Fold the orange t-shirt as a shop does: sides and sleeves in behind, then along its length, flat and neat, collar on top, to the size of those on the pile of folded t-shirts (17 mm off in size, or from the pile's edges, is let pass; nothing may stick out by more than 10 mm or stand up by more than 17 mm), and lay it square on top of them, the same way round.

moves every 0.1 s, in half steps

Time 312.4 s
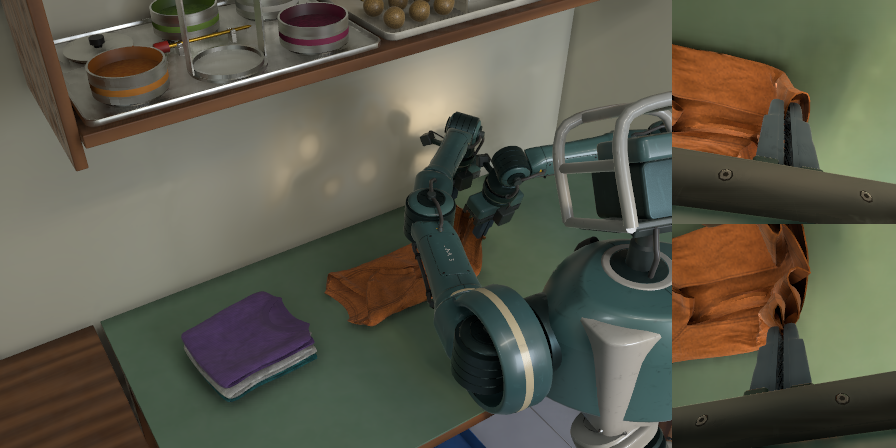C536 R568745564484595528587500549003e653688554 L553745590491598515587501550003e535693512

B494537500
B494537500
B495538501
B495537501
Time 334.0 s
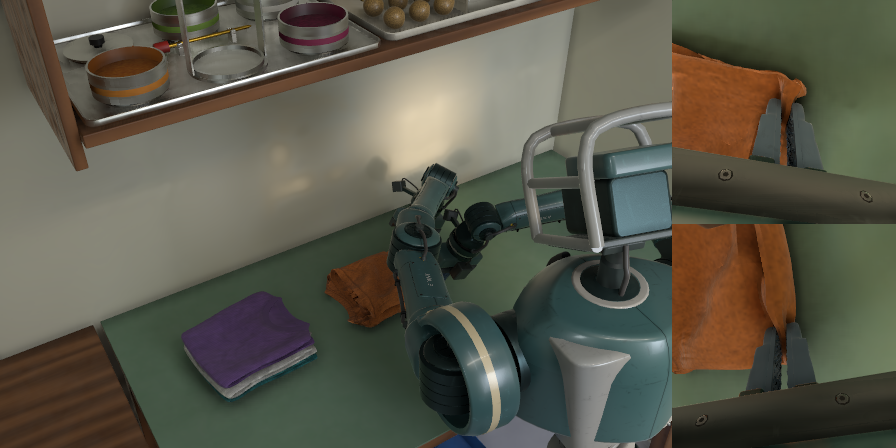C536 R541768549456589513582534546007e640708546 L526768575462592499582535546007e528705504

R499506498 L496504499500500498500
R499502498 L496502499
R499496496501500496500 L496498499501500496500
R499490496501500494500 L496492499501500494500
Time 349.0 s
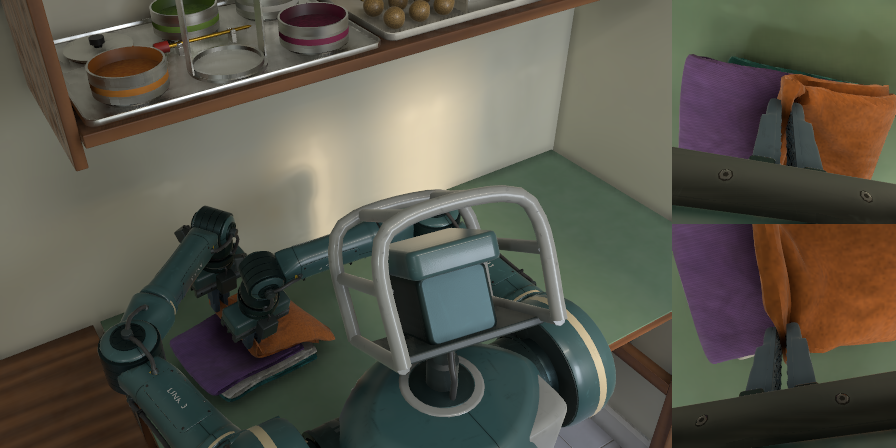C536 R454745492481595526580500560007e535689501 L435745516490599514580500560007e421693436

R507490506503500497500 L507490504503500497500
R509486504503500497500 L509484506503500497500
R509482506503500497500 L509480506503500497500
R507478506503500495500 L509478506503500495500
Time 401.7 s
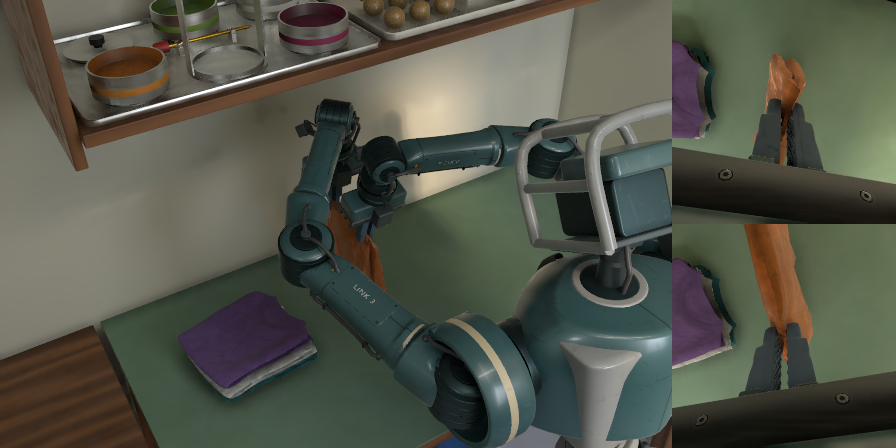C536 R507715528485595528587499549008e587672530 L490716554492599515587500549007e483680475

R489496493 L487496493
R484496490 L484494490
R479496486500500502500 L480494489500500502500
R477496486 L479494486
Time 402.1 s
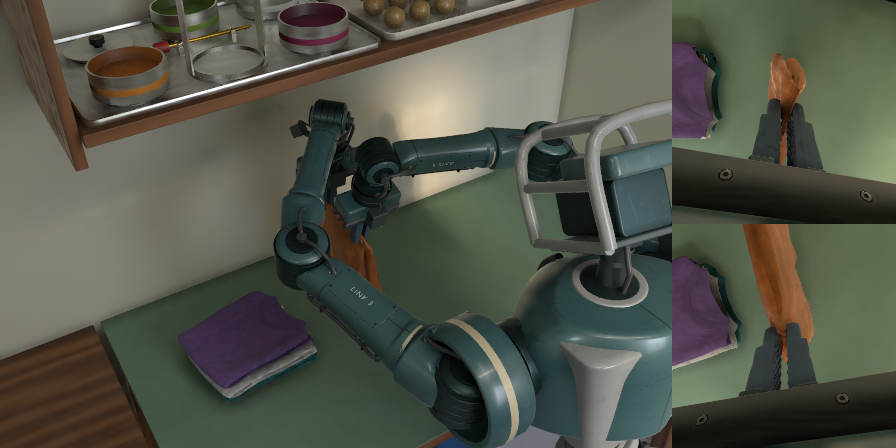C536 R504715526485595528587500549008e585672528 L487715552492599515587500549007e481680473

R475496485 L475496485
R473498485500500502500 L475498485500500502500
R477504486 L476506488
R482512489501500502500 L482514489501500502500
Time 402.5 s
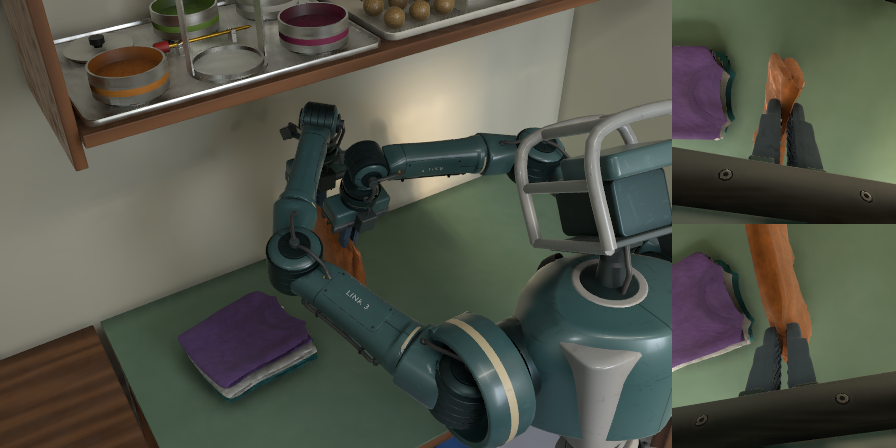C536 R498714523483595528587501549008e580672523 L482714549490598514587501549007e478680470

R493522496501500502500 L497524497
R505530503499500504500 L509530504500500502500
R521530514 L524530512
R531528518500500502500 L531528518499500504500
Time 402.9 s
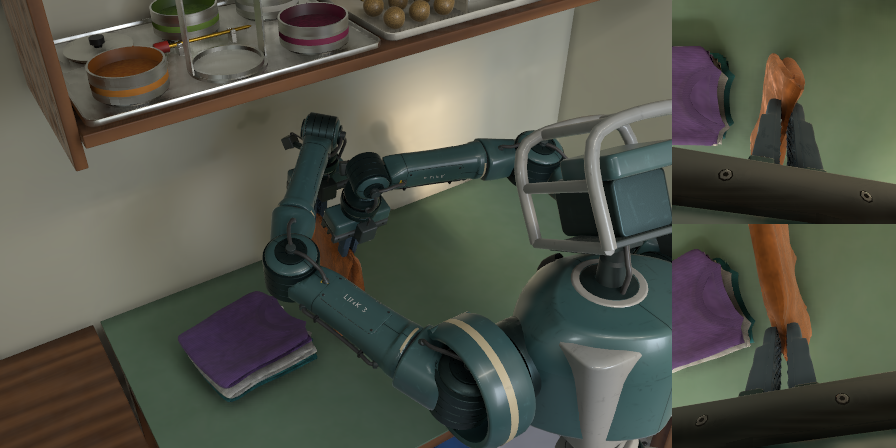C536 R499720524482594528587503549008e582674526 L483720550489598514587502549007e478683470

R533526516500500502500 L531526518
R531526516500500502500 L531526516
R529524515500500502500 L529526515501500502500
R529524515500500502500 L529524515
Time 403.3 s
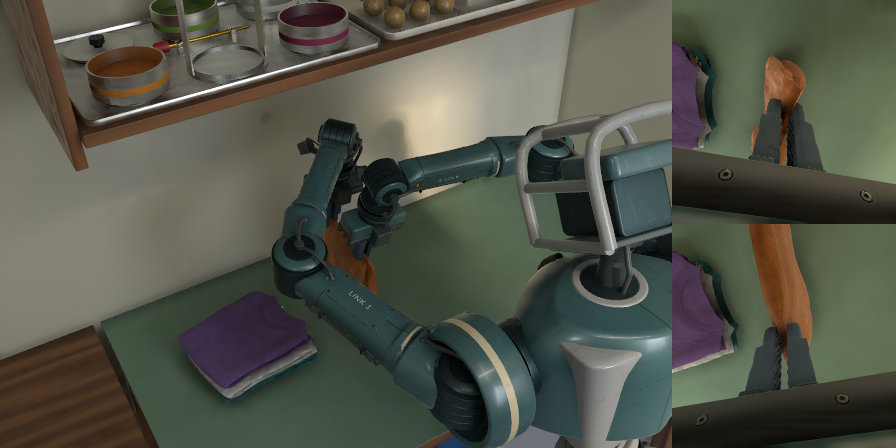C536 R506725527480594528587504549008e588676533 L490726553487598515587504549007e481685473

R529524515500500502500 L530524514500502502500
R529524515 L530524514500500502500
R529526515500500502500 L529526515500500502500
R529526517 L529526515500500502500
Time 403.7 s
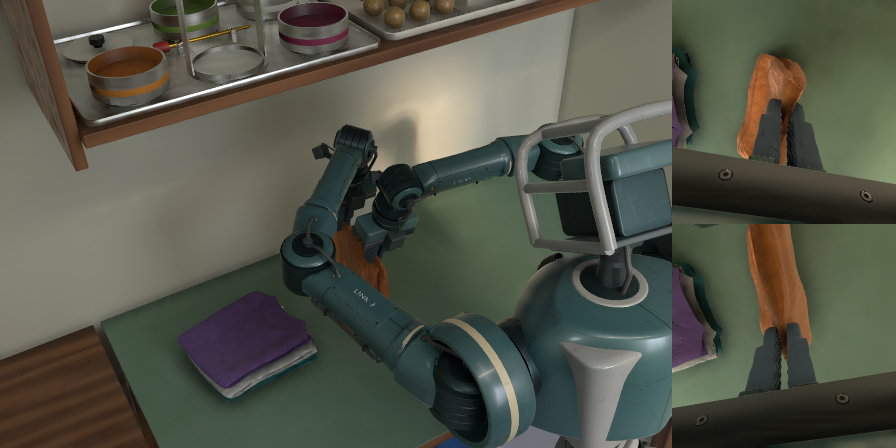C536 R512731531479594528587505549008e595679539 L496731557486598515587505549007e484687477

R529526515500500502500 L529526515
R527526515500500502500 L527526515501500502500
R527528515500500502500 L527528515501500504500
R527528515500502502500 L528528513
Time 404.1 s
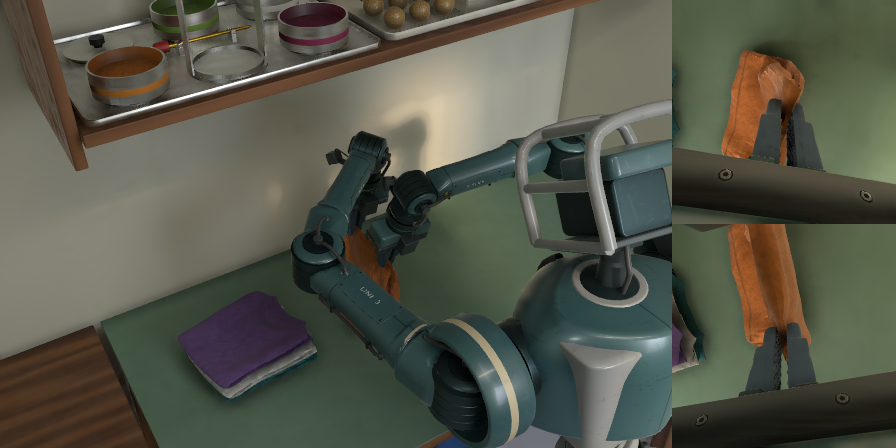C536 R518736534477593527587507549008e601681543 L502737560484598515587507549007e488689481

R527528515500502502500 L527528515500500502500
R525528515500500502500 L525528515
R528528513 L528528513500500502500
R527528515500500502500 L528528513
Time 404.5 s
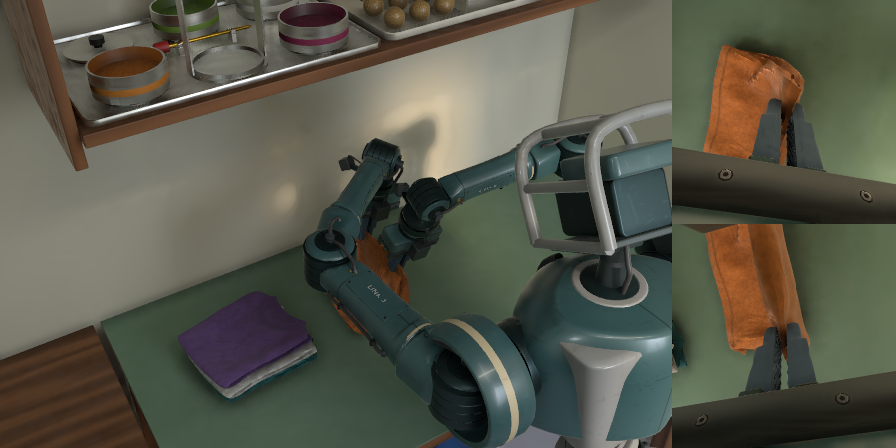C536 R523743537476593527587508549008e607684547 L507743563483597514587508549007e492692485

R527528515499500504500 L527528515501502502500
R527528515 L527530515501502504500
R527528515500500502500 L527528515
R527528515 L528526513
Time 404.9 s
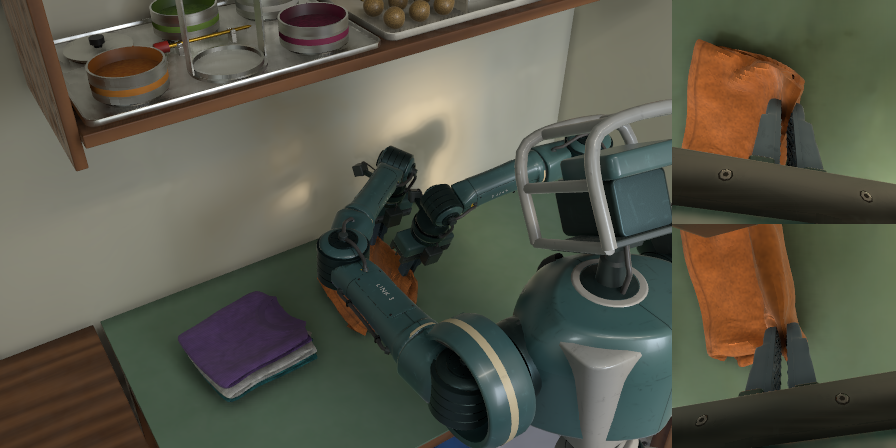C536 R529749541474593527587510548008e614687550 L513749566481597515587510548007e498695488

R527528515500500502500 L526526513500500502500
R527528515 L527528515
R527528515500500502500 L527528515501500502500
R528528513501500502500 L527528515501500502500
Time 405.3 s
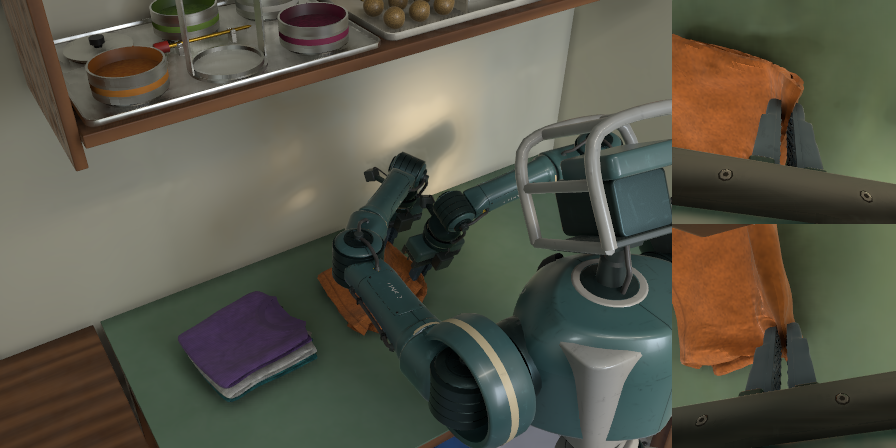C536 R535755544473593526587511549008e620691552 L519755570479597515587511548007e504698491

R526526513501500502500 L528528513
R527528515500500502500 L528526513500500502500
R525526515 L523526514499500504500
R522524512500500502500 L522524512
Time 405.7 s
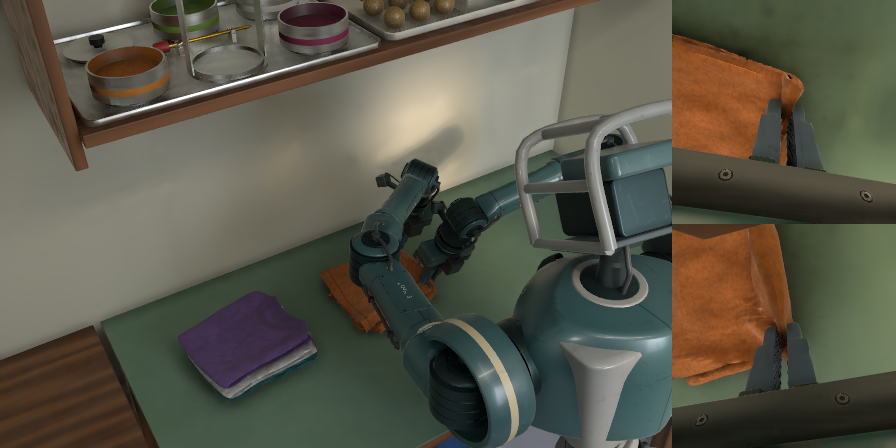C536 R540760547472592527587512549008e626694553 L524760573478596514587513548007e511701494

R518520509 L520520509
R517518508500500502500 L517516508502500500500
R513514507 L513514507
R509512506 L509512506
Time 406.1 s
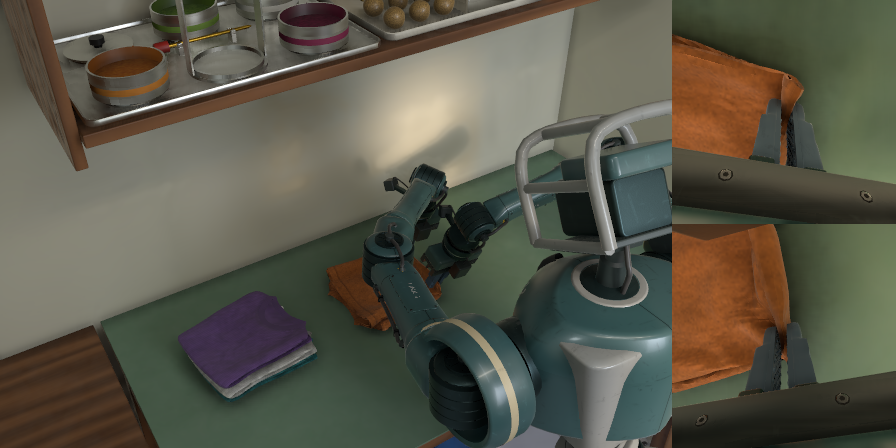C536 R544764549471592526586514549008e630696554 L528764574477596515586513548007e516703496

R505508503 L505508503500500502500
R503504503 L504504501
R504502501 L502502500
hold
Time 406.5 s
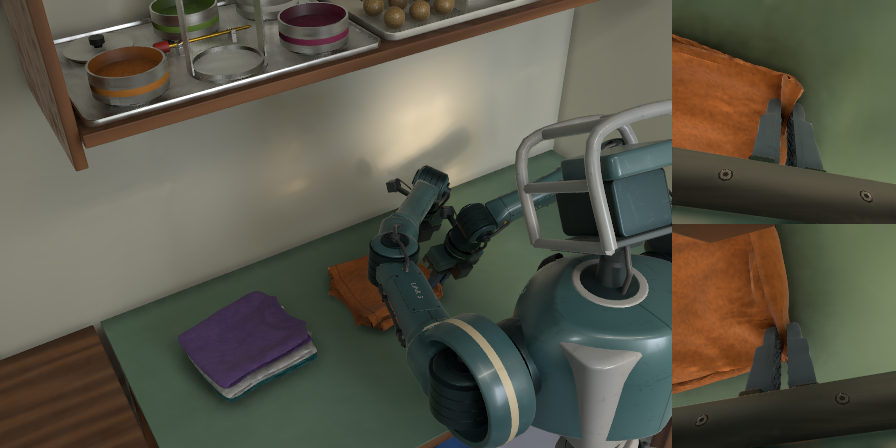C536 R545765549471592526586514549008e631697554 L529765575476596515586514548007e518704496

hold
hold
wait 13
R501500502503500497505 L503500503501500496506
R505500503504502493512 L505500503504500493513
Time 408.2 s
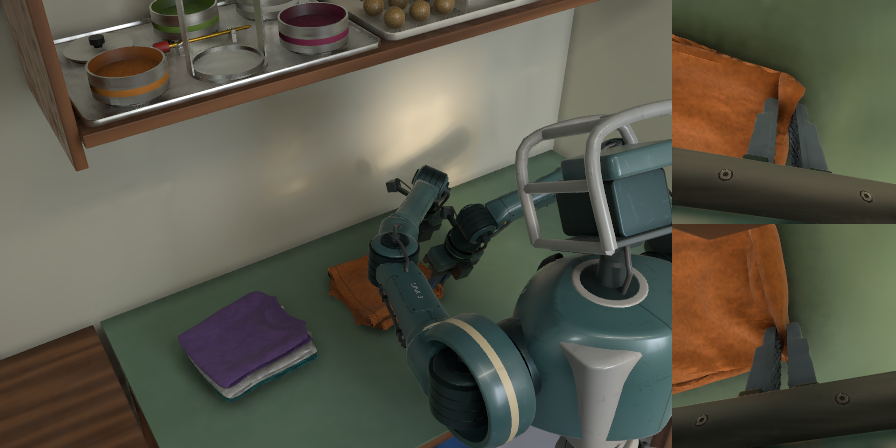C536 R545765549472592527586512549008e631696554 L529765575478596515587512549017e518704496

R507500504506502491500 L505500503505500489500
R507500504507500489520 L507500504505500487508
R507500504507500487500 L509500504507500487500
R507498504505500487525 L507500504507500487505
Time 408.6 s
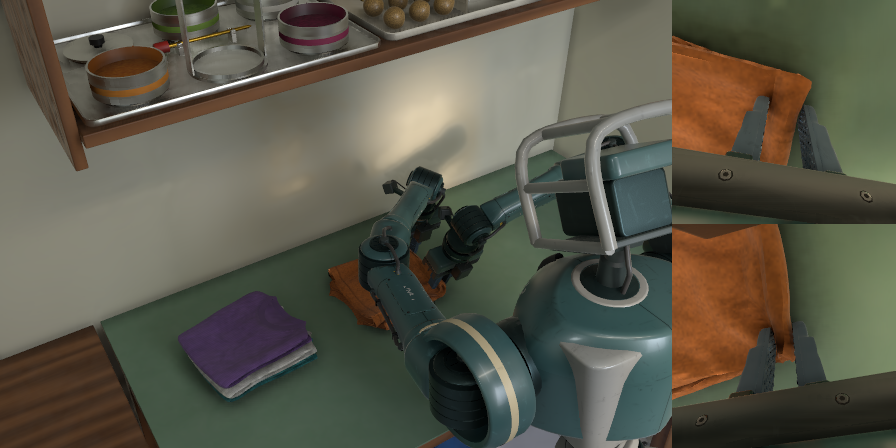C536 R547765550479593532587503549022e628695553 L531765576486597520587503549032e514704495

R507498504505500489500 L507498504505500487500
R505498503504500491500 L506496501504500491500
R504496501503500495500 L506494501
R500490500 L500492500500500498500
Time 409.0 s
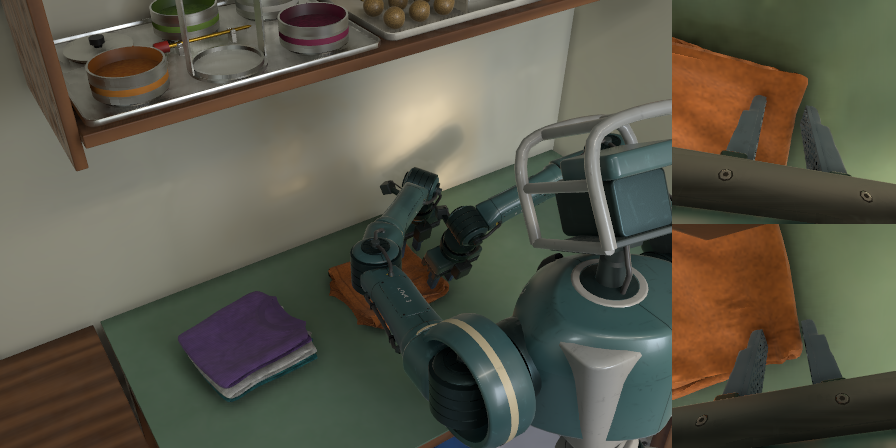C536 R548765551484593534587496549033e625693553 L532764577491597523587496549033e511705494

R498482500 L498482500
R496474499498498500500 L496474499498498500500
R495468497 L495466497
R491464494498498500500 L489462493498498500497
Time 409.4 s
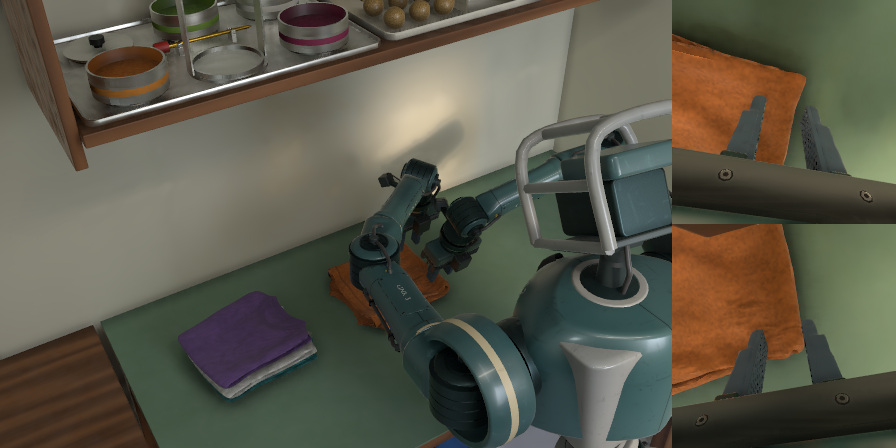C536 R547759550484593534587497550033e625691553 L531759576492597522587496550032e510702494

R480462489500496500500 L476462488498496500497
R469464484498496500497 L465462483
R458468477498496500500 L454470476498496501500
R452476476 L449478473
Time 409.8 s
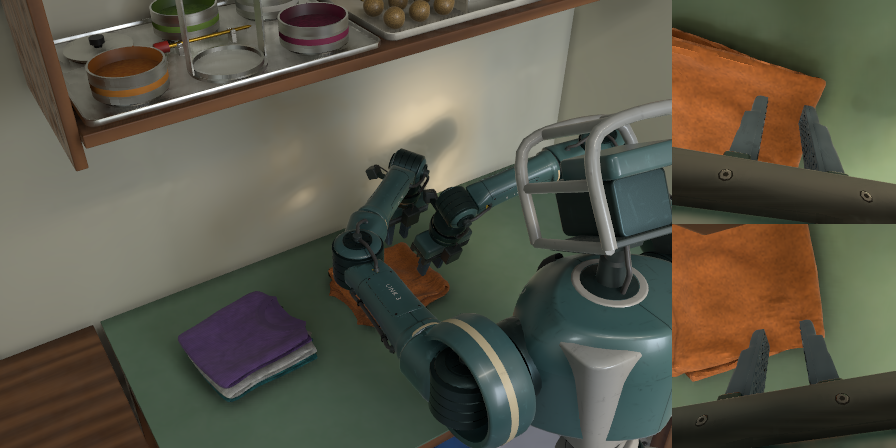C536 R540752546484593532585497552030e620687551 L523752572490597520585497552030e503698491

R451488473498496501500 L449490473498496500500
R453496474 L451498473496496499500
R455500472498496500500 L453502474496496499500
R453500472498496500500 L451500473
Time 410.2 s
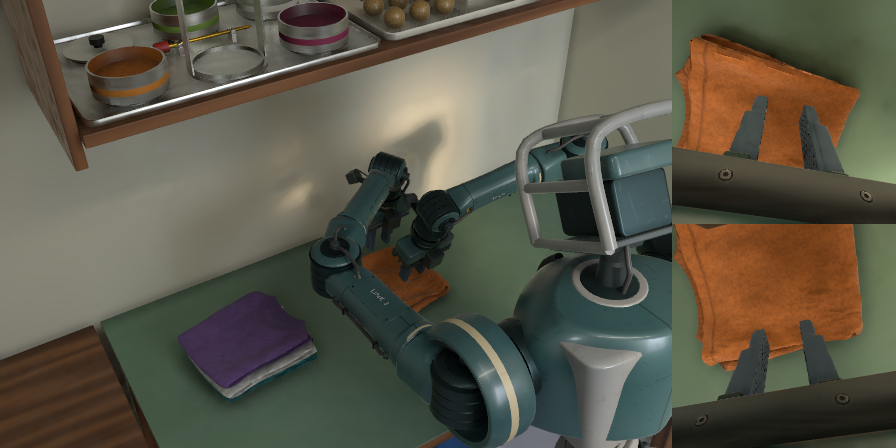C536 R530751540483594530584498554030e611687549 L513751566491598518584498554030e494697486

R454502470 L449500473498496500500
R456502470500496502500 L451502473498496500497
R456502469498496501500 L451502473498496500500
R454502468498496501497 L449502473496498501500
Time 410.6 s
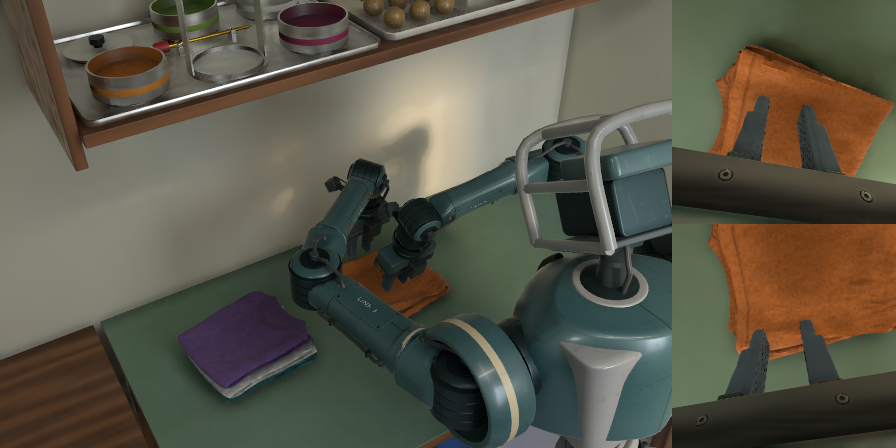C536 R520751534482594529583499556028e601688545 L502751560490598517582498557027e486698480

R453502464498496500497 L447504472496496501500
R457504465 L449504471
R459504467498496500500 L451504471498496500500
R462504470 L456504477
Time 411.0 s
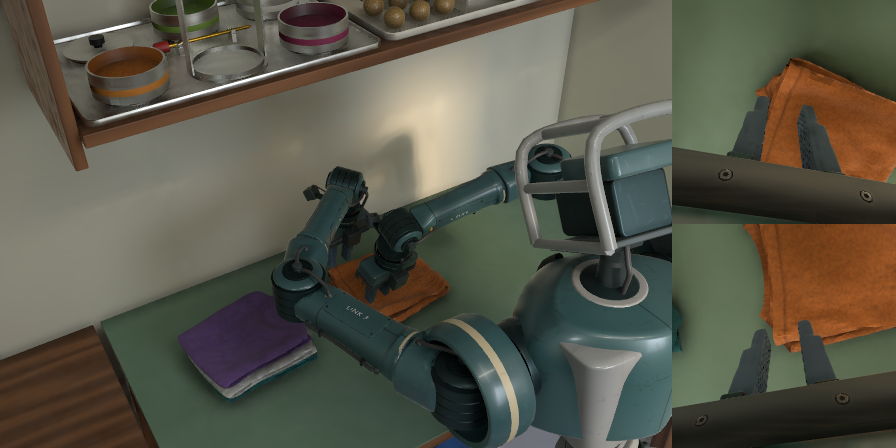C536 R511752526482595527581499559027e592689539 L492752554490598515581499559027e479698473

R469502476500498502500 L466504481498498500500
R478502480500498502500 L473502485
R484502488 L480502489
R491502494 L489502495
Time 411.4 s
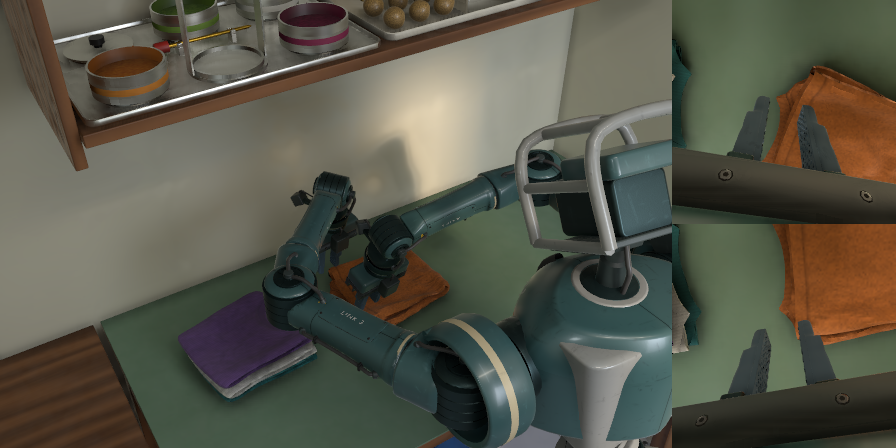C536 R507752523481594526581500559027e587690536 L486752550490598514581500559027e476698470

R495502497 L495500497
L498500500
R500500500
hold
B500501499
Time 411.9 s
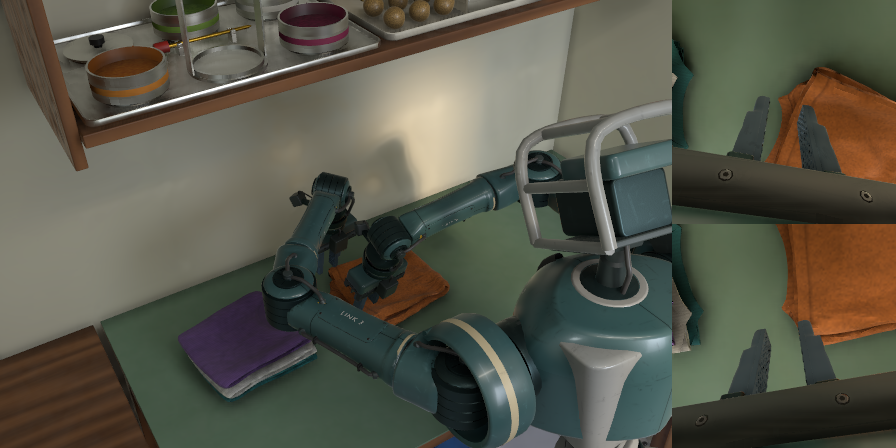C536 R507752522481594526581500559027e587690535 L486752550490598514581500559027e476698469

B500505489
B500512473
B500518459
B500519458
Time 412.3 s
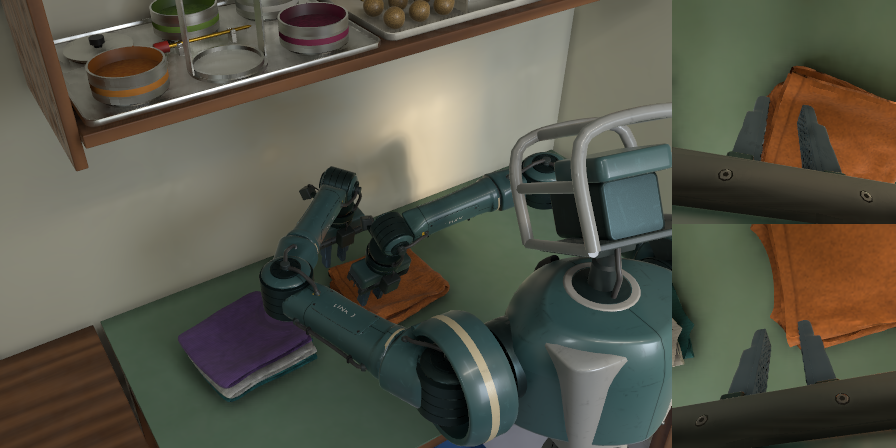C536 R509752527483594528585500552027e589690533 L491752556491598515585500552027e474698475

B500514468
hold
hold
hold
